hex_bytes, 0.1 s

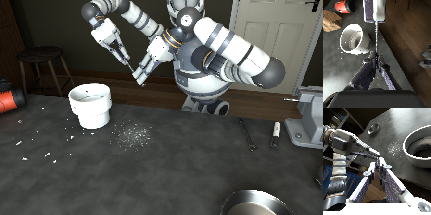R -131 277 751, 56 50 -66, -78 58 -22, 8. L -68 319 683, -62 78 8, 56 37 75, 5. Camera 460, 0 54 84, 100 0 0

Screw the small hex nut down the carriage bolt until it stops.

8057FC8077FB809814D4F800800800800800800FFF
